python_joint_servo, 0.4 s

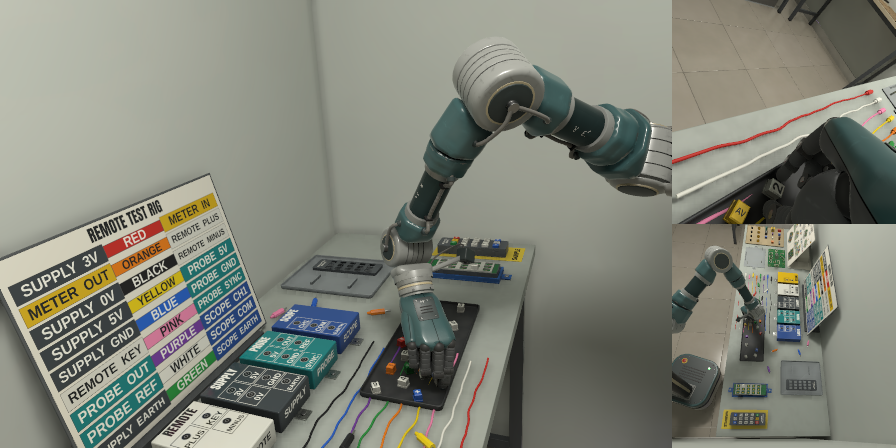R joints 122 19 135 111 83 65 15, 372 -382 21, 0 -2 -100, 64 77 -2, 11, tips 15 29 124, 15 65 126, 7 44 74, -10 40 66, -21 39 60. Torso joints 631. Base. Camera 1039 26 561, -70 -64 -32, -64 76 -10
arm.servo_j([2.134, 0.336, 2.352, 1.929, 1.450, 1.142, 0.258])
arm.gripper.move(0.011)
arm.move_thumb(0.015, 0.029, 0.124)
arm.move_index(0.015, 0.065, 0.126)
arm.move_middle(0.007, 0.044, 0.074)
arm.move_ring(-0.010, 0.040, 0.066)
arm.move_little(-0.021, 0.039, 0.060)
torso.move(0.631)
base.move(0.000, 0.000, 0.000)

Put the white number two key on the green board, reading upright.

arm.servo_j([2.135, 0.336, 2.352, 1.930, 1.450, 1.141, 0.257])
arm.gripper.move(0.003)
arm.move_thumb(0.015, 0.033, 0.124)
arm.move_index(0.016, 0.059, 0.126)
